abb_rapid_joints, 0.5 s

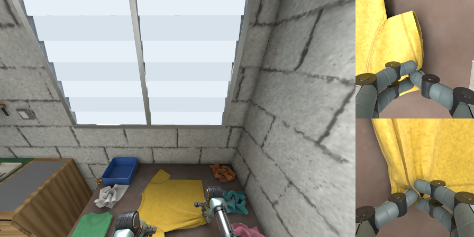R joints 14 -7 70 -3 -81 2, 495 -164 40, 4 7 -100, 100 -1 4, 0, tips 0 -5 142, 12 7 144, -12 5 143. L joints -8 -6 96 7 -86 -2, 382 150 52, 3 -23 -97, -100 0 -3, 0, tips 0 3 141, 12 -6 145, -12 -7 145. Torso joints 930. Base. Head 0 28. Camera 145 0 880, 88 0 -47, 0 -100 0
T_ROB_R: MoveAbsJ [13.7,-7.3,70.1,-3.4,-81.5,2.3], vmax, fine, tool0;
T_ROB_R: g_MoveTo 0.0;
T_ROB_R: Set_thumb [0.0,-5.1,141.6];
T_ROB_R: Set_index [11.5,6.9,144.2];
T_ROB_R: Set_middle [-11.5,5.0,143.3];
T_ROB_L: MoveAbsJ [-7.6,-6.1,95.9,7.2,-86.4,-1.5], vmax, fine, tool0;
T_ROB_L: g_MoveTo 0.0;
T_ROB_L: Set_thumb [0.0,3.2,141.2];
T_ROB_L: Set_index [11.5,-5.8,144.8];
T_ROB_L: Set_middle [-11.5,-7.4,144.8];
Set_torso [930.3];
Set_base [0.0,0.0,0.0];
Set_head [0.0,27.9];

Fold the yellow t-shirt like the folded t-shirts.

T_ROB_R: MoveAbsJ [11.9,-7.0,69.0,-2.6,-78.6,2.1], vmax, fine, tool0;
T_ROB_R: Set_thumb [0.0,11.5,131.5];
T_ROB_R: Set_index [11.5,-7.6,136.7];
T_ROB_R: Set_middle [-11.5,-7.0,137.3];
T_ROB_L: MoveAbsJ [-6.8,-2.6,94.5,15.6,-86.8,-1.2], vmax, fine, tool0;
T_ROB_L: Set_thumb [0.0,-17.7,128.0];
T_ROB_L: Set_index [11.5,14.1,133.8];
T_ROB_L: Set_middle [-11.5,12.7,134.5];
Set_head [0.0,28.1];
